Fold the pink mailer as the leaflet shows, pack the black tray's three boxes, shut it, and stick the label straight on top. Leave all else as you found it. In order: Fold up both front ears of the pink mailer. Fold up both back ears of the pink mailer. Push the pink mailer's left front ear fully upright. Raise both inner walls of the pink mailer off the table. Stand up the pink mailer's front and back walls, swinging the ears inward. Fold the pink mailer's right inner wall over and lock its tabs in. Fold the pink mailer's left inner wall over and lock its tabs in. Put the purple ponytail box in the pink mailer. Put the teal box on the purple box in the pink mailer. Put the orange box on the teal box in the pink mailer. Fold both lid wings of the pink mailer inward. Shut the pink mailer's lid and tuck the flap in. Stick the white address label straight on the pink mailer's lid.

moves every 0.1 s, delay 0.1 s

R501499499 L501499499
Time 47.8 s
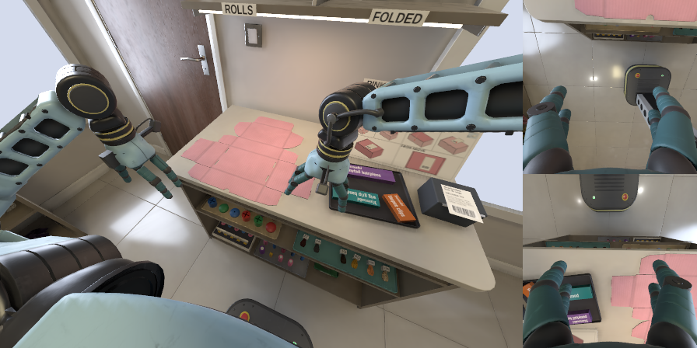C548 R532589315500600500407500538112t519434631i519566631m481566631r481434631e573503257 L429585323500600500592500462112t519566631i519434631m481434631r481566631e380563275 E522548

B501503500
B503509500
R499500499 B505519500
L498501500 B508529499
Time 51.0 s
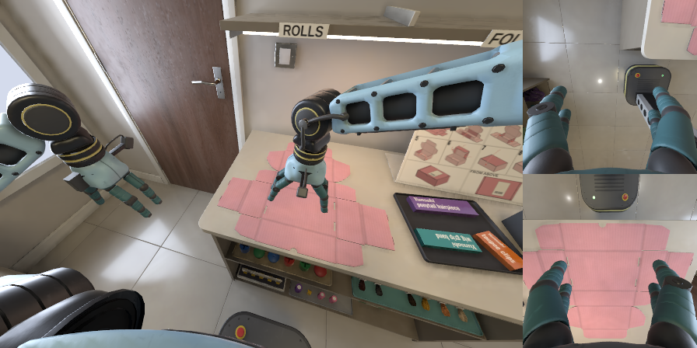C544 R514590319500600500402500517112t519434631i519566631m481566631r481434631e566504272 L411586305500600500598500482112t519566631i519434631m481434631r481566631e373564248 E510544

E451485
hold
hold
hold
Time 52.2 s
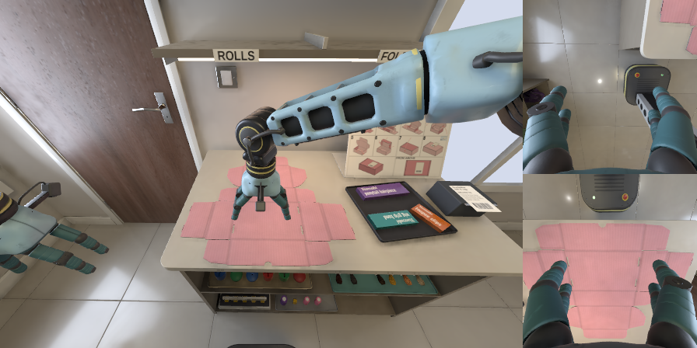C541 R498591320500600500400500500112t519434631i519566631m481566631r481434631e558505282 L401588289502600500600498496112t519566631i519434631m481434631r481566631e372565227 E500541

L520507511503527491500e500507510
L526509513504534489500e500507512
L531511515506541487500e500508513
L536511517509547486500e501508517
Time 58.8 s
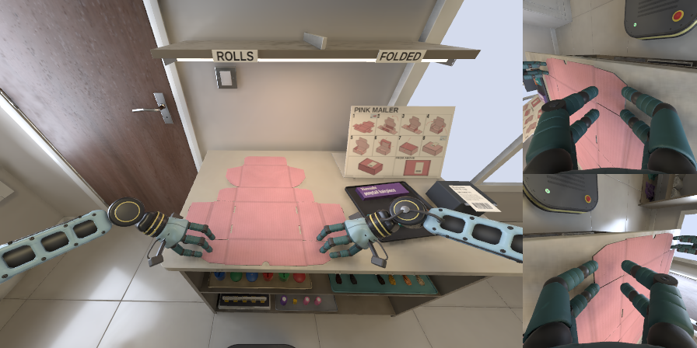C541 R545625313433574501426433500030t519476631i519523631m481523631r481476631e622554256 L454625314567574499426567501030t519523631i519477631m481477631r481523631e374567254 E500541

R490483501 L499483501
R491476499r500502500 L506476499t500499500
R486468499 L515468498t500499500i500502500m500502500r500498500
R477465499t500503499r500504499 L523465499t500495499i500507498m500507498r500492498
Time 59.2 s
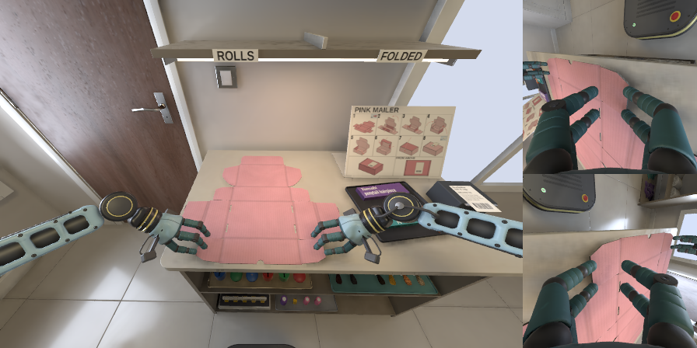C541 R542619314434575501425434501032t519474632i519523631m481523631r481474632e622553255 L454619314567575499425567501033t519526631i519477631m481477631r481525631e373565253 E500541

R466467499t500504499r500505499 L534467499t500493499i500509498m500509498r500489498e506501519
R457473499i500496499m500496499r500506499 L543473499t500492498i500509497m500509497r500488497
R451484499t500506499i500491498m500491498r500509498 L549484499t500494499i500507498m500507498r500490498
R450495499t500506498i500488496m500488496r500510497 L550494499i500504499m500504499
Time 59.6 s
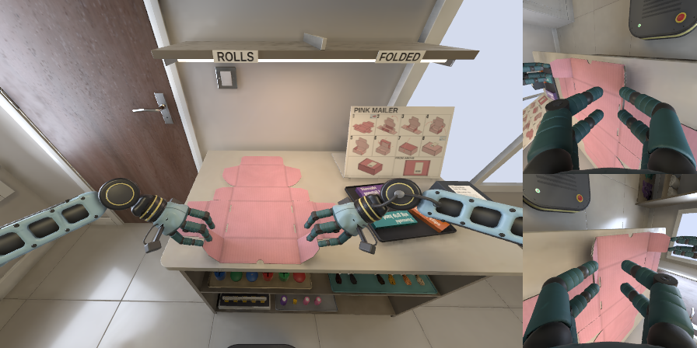C541 R532608314434575501425434500025t519480630i519522631m481522631r481480630e620549263 L464609315566575499425566500015t519517629i519486629m481486629r481516629e376567261 E500541

R450510498t500502500i500493498m500493498r500505499 L549508499t500507503i500490503m500490503r500508503
R452522498t500498501i500499500m500499500r500500501 L546520498i500489503m500489503r500510503
R461532498t500495502i500504501m500504501r500496502 L539531498r500509502
R471537498t500493502i500505501m500505501r500494502 L529535498t500502500
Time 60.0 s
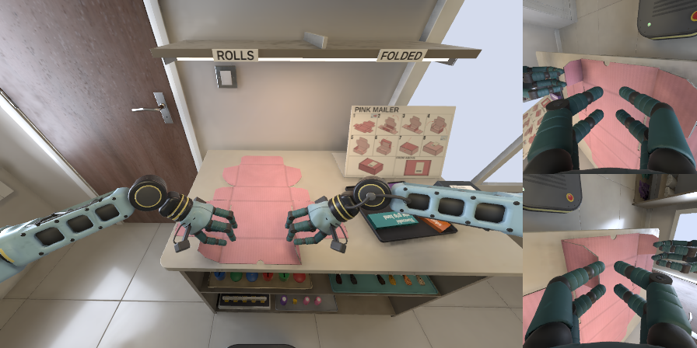C541 R516611314434575500425434501012t519486628i519514629m481514629r481486628e612547275 L479612314567574499426567500027t519522631i519480631m481480631r481520631e382573270 E500541

R482532498i500505501m500505501 L518531499
R492520499t500495502i500507502m500507502r500493502 L509519499501500500500
R504489504t500495502 L496490504
R516461512t500495501r500496501 L485460512
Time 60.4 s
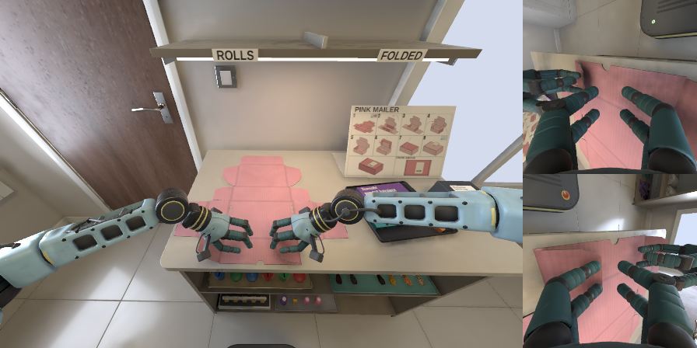C541 R510621313433574500426433501025t519479631i519520630m481520630r481480631e609549279 L485621314567574499426567501030t519523631i519477631m481477631r481523631e385577271 E500541

R527447527 L473447527
R535452541t500498500 L466452541e499482507
R540470555t500501500 L460471555e505487513
R544488563 L457489564
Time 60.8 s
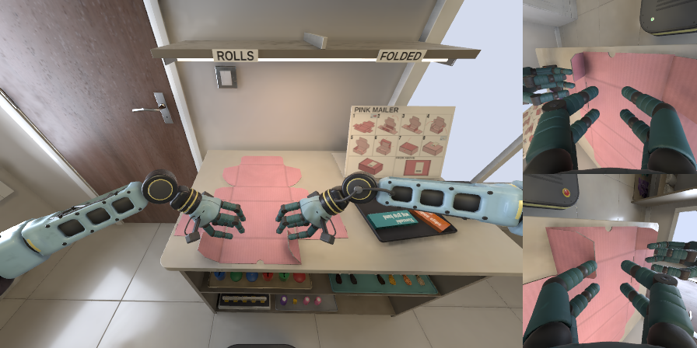C541 R519606323433575501425433500031t519475631i519523631m481523631r481477631e612547275 L477606324567574499426567501030t519523631i519477631m481477631r481523631e384571273 E500541

R545504567 L455504567
R546513567 L455513568
R545519567 L456519567
R542523567 L459524567
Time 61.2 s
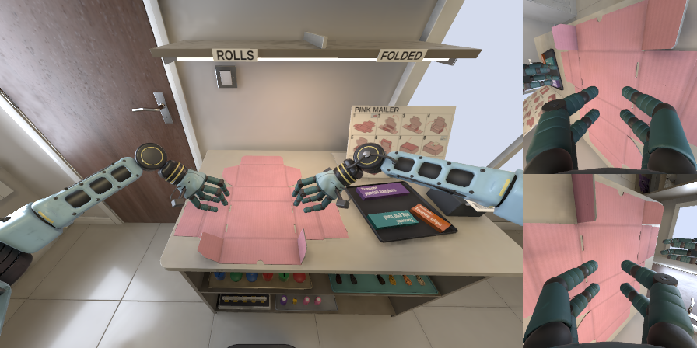C541 R534607344433574500426433501030t519477631i519523631m481523631r481477631e607551281 L462607345567574499426567501030t519523631i519477631m481477631r481523631e390572280 E500541

R537532563 L464533563
R529539555 L471539555
R519532536 L482533535
R509519518 L491520517
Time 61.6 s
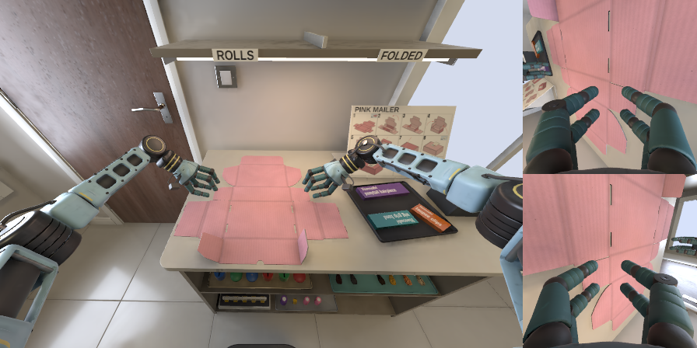C541 R545617364433574499426433501030t519477631i519523631m481523631r481477631e594559292 L451617366568573498427568501030t519523631i519477631m481477631r481523631e405574291 E500541

hold
hold
hold
hold
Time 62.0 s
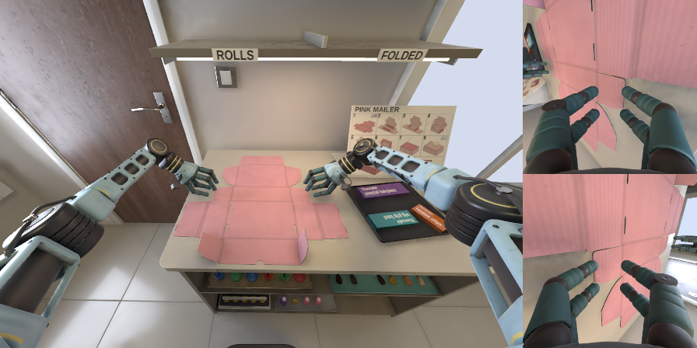C541 R547620367433574500426433500030t519477631i519523631m481523631r481477631e592560293 L450620368567574499426567501030t519523631i519477631m481477631r481523631e406574292 E500541

R498508499 L503509498
R494515498 L506515496
R491515498 L509515496
R488508498 L511508497
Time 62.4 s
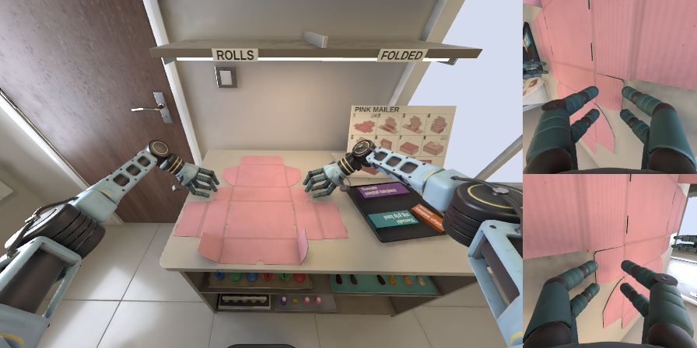C541 R546623367433574501426433501030t519477631i519523631m481523631r481477631e591562293 L451623368567574499426567501030t519523631i519477631m481477631r481523631e407575292 E500541

R491499498 L509499498
R494491498 L506491498
R495483498 L505483498e498491502
R492476499r500501500 L508475499
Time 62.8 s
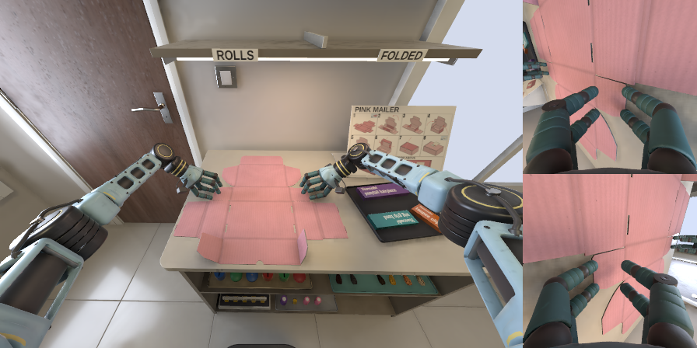C541 R543623367433575501425433501031t519476631i519523631m481523631r481476631e591561293 L453623368567575499425567501031t519524631i519477631m481477631r481524631e407575292 E500541

R485468498 L515468499500500500500t500498500
R476464498t500503499r500503499 L523464498
R465466498r500505499e492482506 L535466498t500496500r500496500
R456473498t500505499e485484508 L544473498t500495499r500496499
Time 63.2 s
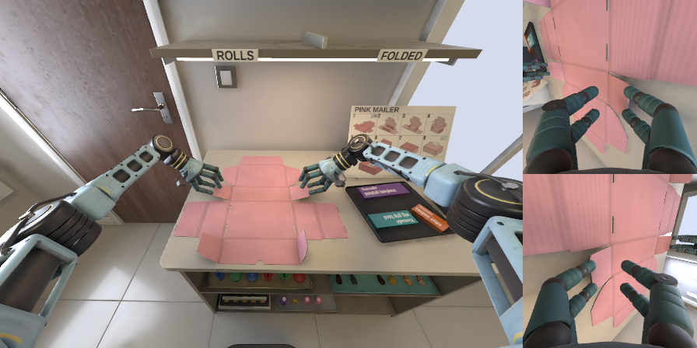C541 R539613368434575501425434501032t518474631i519523631m481523631r481474631e592556294 L457613368566575499425566501033t519526631i519477631m481477631r481526631e406571293 E500541

R450484498r500504500 L550484499r500496499
R450497499 L551497499t500498500r500499500
R450511499 L551511499t500502501r500502501
R452523500t500498501r500497501 L548524499t500504502r500505502
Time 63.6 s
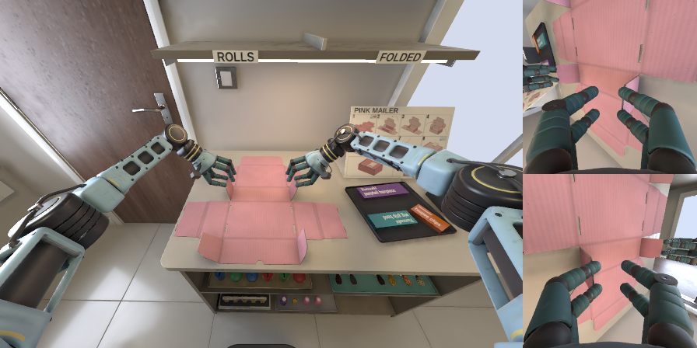C541 R524609368434575500425434500027t518479630i519523631m481523631r481480630e586554297 L472608368566575499425566501024t519517629i519477631m481477631r481517629e412570296 E500541

R461531499t500498501 L539535499t500507502r500507502
R470535499 L528540499t500509503r500509503
R482530499 L518532499t500506502r500504501
R491519497r500499500 L509520497t500504501
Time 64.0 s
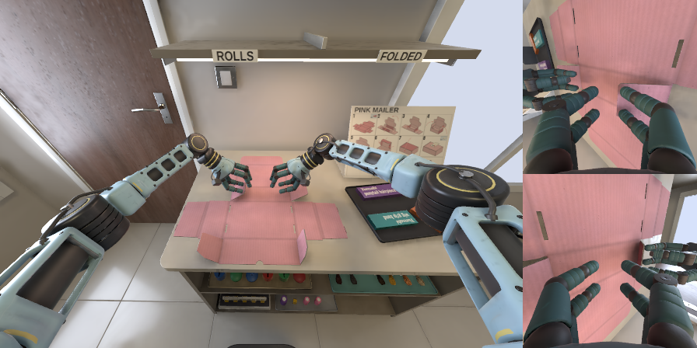C541 R512619367433574500426433501029t518478631i519523631m481523631r481478631e578559299 L484619368567575499425567501030t519523632i519477631m481477631r481523631e419575297 E500541

R503491493 L498491493
R513464488 L487464488e476487496
R523447479 L477447479
R531447469 L469447469t500500499
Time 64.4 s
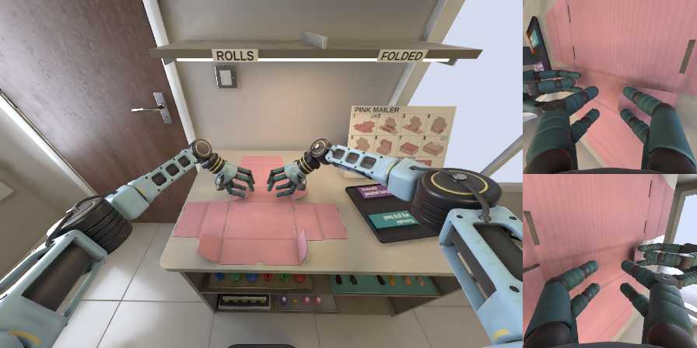C541 R513615365433574501426433501029t518477631i519523631m481523631r481477631e585554297 L483615366567575499425567501033t519526632i519477631m481477631r481523632e413573295 E500541

R542460462 L458461462t500498499
R553477460 L448477460
R561494462 L439494462t500498500
R565506465e543501461 L435505466e456497460
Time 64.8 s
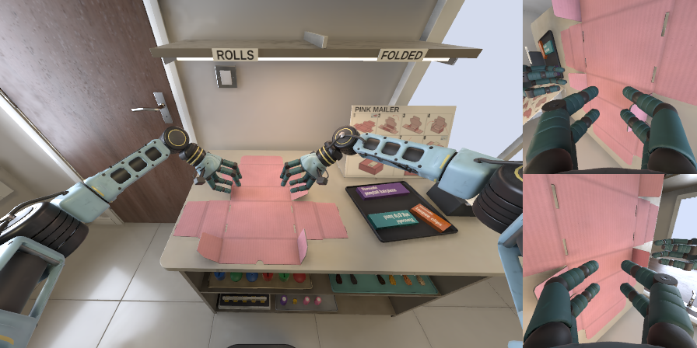C541 R527603355433574502426433500029t518477631i519523631m481523631r481477631e602548286 L470603355567575500425567501031t519524631i519477631m481477631r481523632e395571286 E500541

R567513469 L433512470t500499500
R568518473 L432517474
R568522477 L431522478
R567527480 L432526481
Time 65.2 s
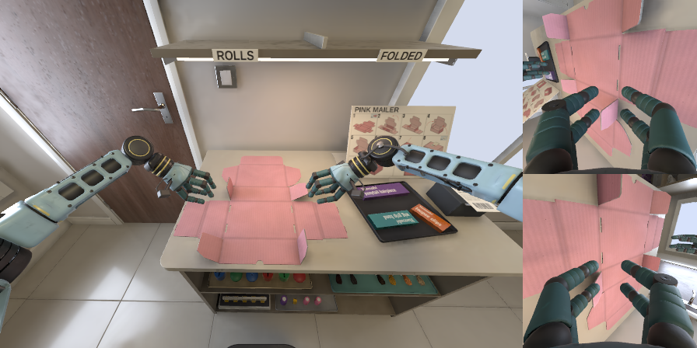C541 R548607345433574502426433500029t518477631i519523631m481523631r481477631e614551273 L448607346567574500426567501030t519523631i519477631m481477631r481523632e384570273 E500541

R561535484 L438534485
R552541487 L449539488
R535532492 L467531492
R519519495 L482518495
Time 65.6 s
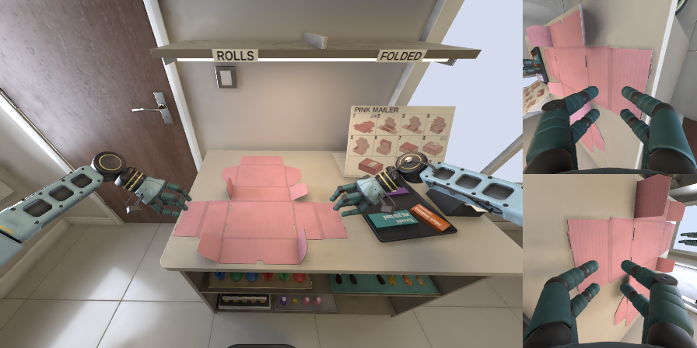C541 R567618341433574501426433500029t518477631i519523631m481523631r481477631e617555268 L429618342567574499426567501030t519523631i519477631m481477631r481523632e380571266 E500541

hold
hold
hold
hold
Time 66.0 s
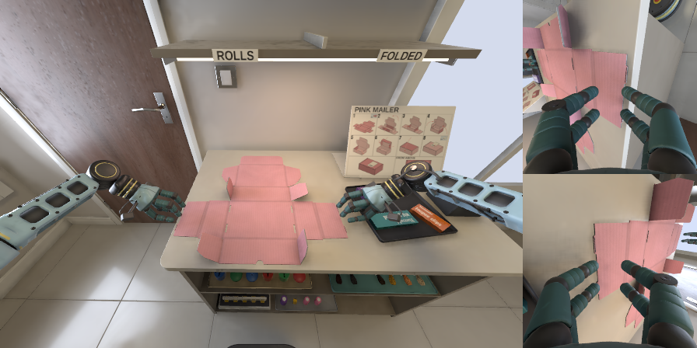C541 R570621340433574501426433500029t518477631i519523631m481523631r481477631e617556267 L426621341567574499426567501030t519523631i519477631m481477631r481523632e380572266 E500541

R494498510 L525491500500499506500
R487497521 L550483501500499513500e507494516
R482497529 L571481503500500519500e515494528
R480497531 L578486505500500523500e525495540
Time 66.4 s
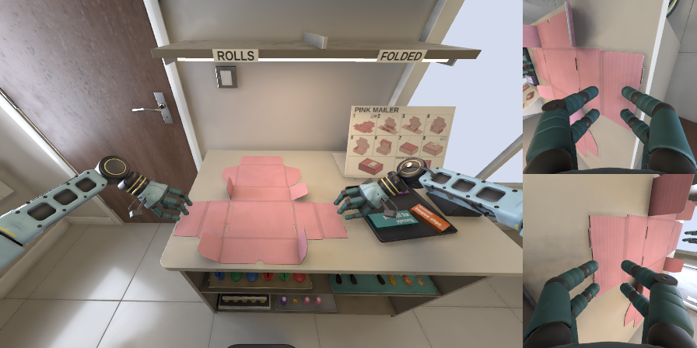C541 R567621345433574500426433500029t518477631i519523631m481523631r481477631e614556273 L438618342558581499419558500030t519523631i519477631m481477631r481523632e382570269 E500541

R479498531 L581493506501500525500
R477498530 L582498508501500526500
R475499528 L582502510501500526500
R474500527 L581507513501499527500
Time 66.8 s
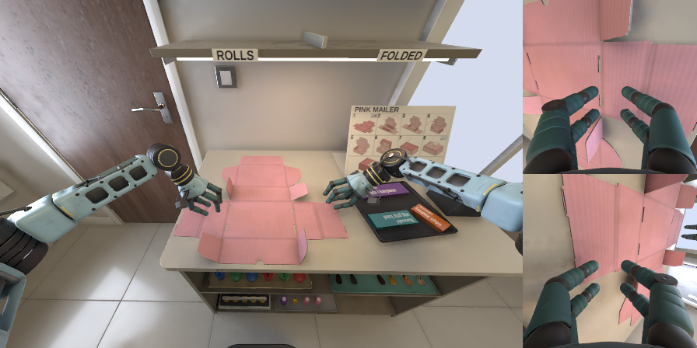C541 R560620355433574500426433501029t518477631i519523631m481523631r481477631e606557282 L464617344533595499405533501030t519523631i519477631m481477631r481523632e396570287 E500541

R472501525 L576515519501499528500
R471502524 L567523524501500527500
R469501521 L546526519501500520500e579494525
R467501517 L524525511e548500511
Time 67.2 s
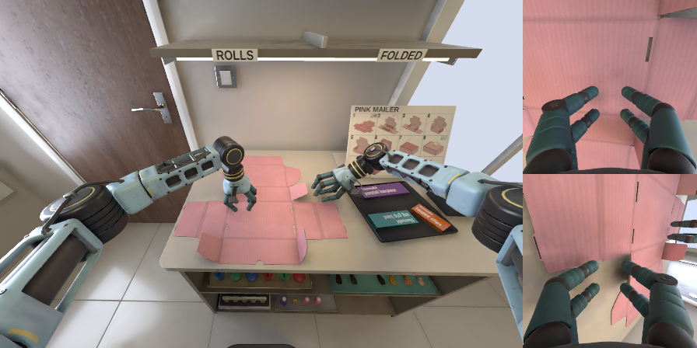C541 R550621363433574500426433501029t518477631i519523631m481523631r481477631e597559290 L485623351504600499400504501030t519523631i519477631m481477631r481523632e425568301 E500541

R464500512 L507520503
R461498508 L500515500
R464489504 L498510499501500500500
R468480502
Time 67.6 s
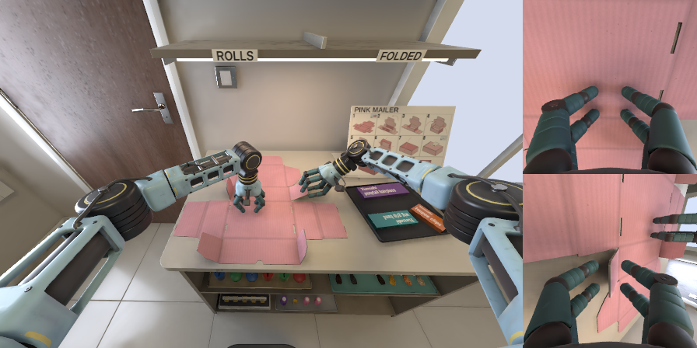C541 R539621368433574500426433500029t518477631i519523631m481523631r481477631e590560295 L488627353500600500400500500030t519523631i519477631m481477631r481523631e430568302 E500541

R468476501
R465478500e488485506 Lr500499500e500504499
R460485500
R458493500
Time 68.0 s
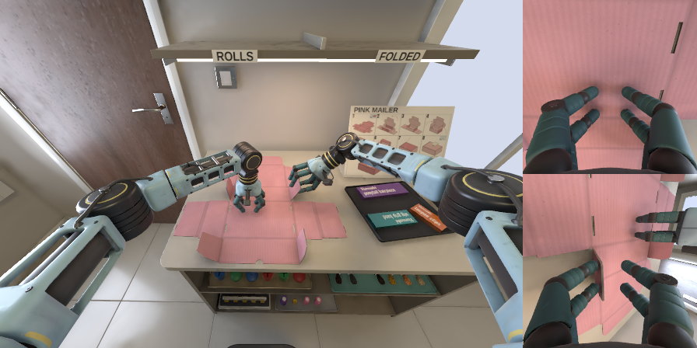C541 R528614368433574501426433500030t518477631i519523631m481523631r481477631e587555297 L488627353499600500400499500030t519523631i519477631m481477631r481524631e430568303 E500541

R458503500
R460511500
R465520500t500500499
R471527500 Lr500498500
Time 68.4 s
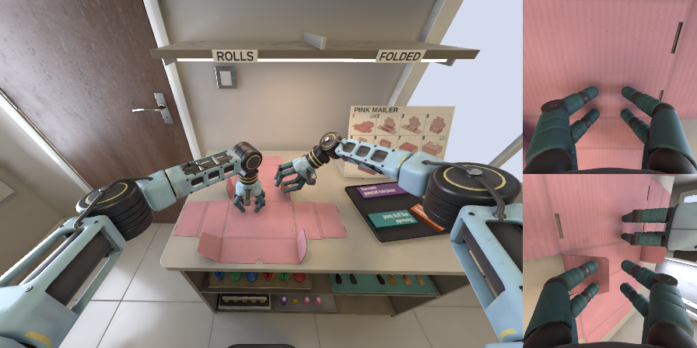C541 R515616368433574500426433500030t518477631i519523631m481523631r481476631e580556300 L488627353499600500400499500030t519523631i519477631m481477631r481524631e430568303 E500541

R480527500r500501500
R490519500
R501493496 Li500500501
R509468490t500500501
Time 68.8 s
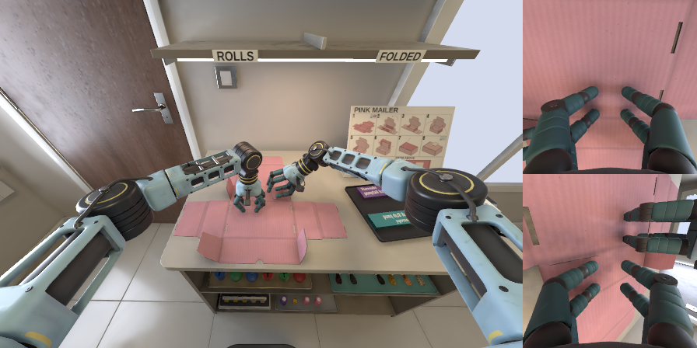C541 R511622368433574501426433500029t518477630i519523631m481523631r481478631e577559301 L488627353499600500400499500030t519523631i519477631m481477631r481524631e431568303 E500541

R515453480 Lm500499501
R517452468500500499500
R511467454499500494500r500499500
R501486443499499488500
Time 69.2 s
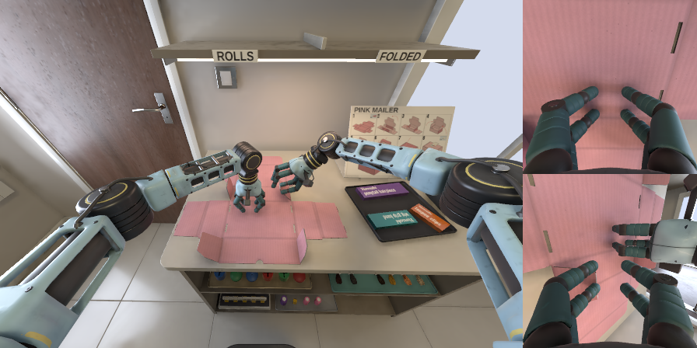C541 R515608359435576502424435501030t518477631i519523631m481523631r481478631e590548295 L488627353500600500400500500030t519523631i519477631m481477631r481524631e430568303 E500541

R490504438499499482500 Li500499501
R484515440499499480500 Lr500497499
R487514457499500484500
R493509476
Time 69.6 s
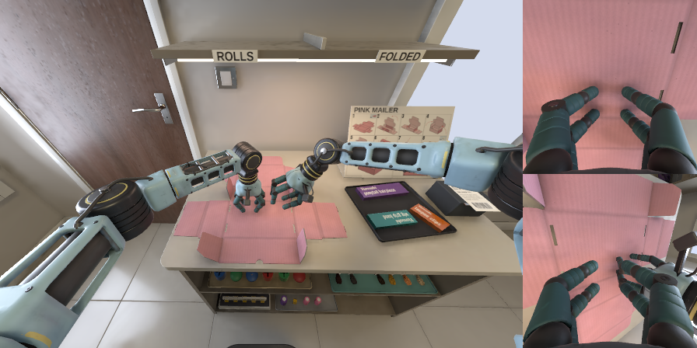C541 R512610341450587501413450501030t518477631i519523631m481523631r481477631e592537291 L488627353500600500400500501030t519523631i519477631m481477631r481522631e431568303 E500541

Lr500500501
Li500499502r500501501
Lr500502501
hold
Lt500499500m500498501
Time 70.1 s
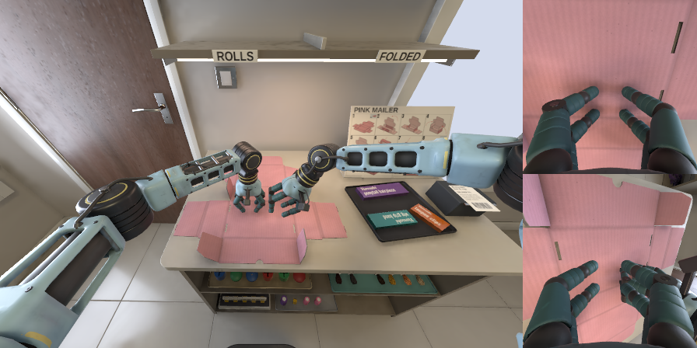C541 R512611339453588501412453501030t518477631i519523631m481523631r481477631e591536291 L488627353500600500400500501030t519524631i519478631m481478631r481522631e430568303 E500541

Lr500502500
R499501501 Li500498501
Lt500498500
Lr500502500
Lm500497501
hold
Li500498501r500499500
Lr500499500
R498502498500499497500 L498505500
R496505495500499491500 L498496501
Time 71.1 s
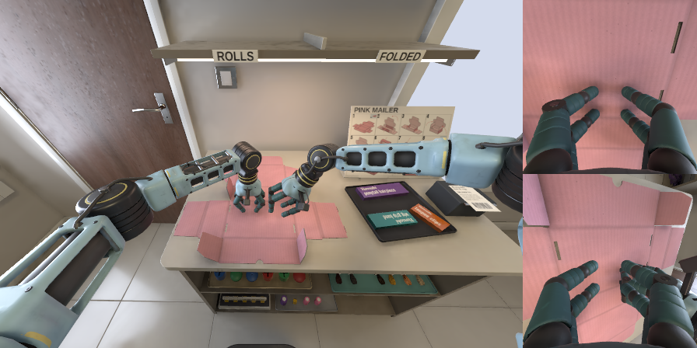C541 R512612339453588500412453501030t518477631i519523631m481523631r481477631e591536292 L488627353500600500400500501030t519523631i519477631m481477631r481523631e430568303 E500541

R495508492500500485500 L490483498500500496500
R494510489500500482500 L476467491500500489500
R493510487500500480500e461478508 L457460482500500479500t500501500i500501499m500501499
R492510486501500480500 L439468475500500470500
